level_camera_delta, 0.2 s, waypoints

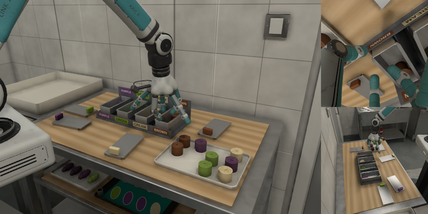R 6 383 859, 6 99 10, 53 -11 84, 46, tips 0 -31 146, 112 -36 129, 18 25 146, -18 25 147, -113 -37 129. Base. Camera 492, -1 39 92, 100 2 0

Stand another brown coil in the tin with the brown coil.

R519500451494500503499t500500500i500500500m500500500r500500500l499500499 B500500500
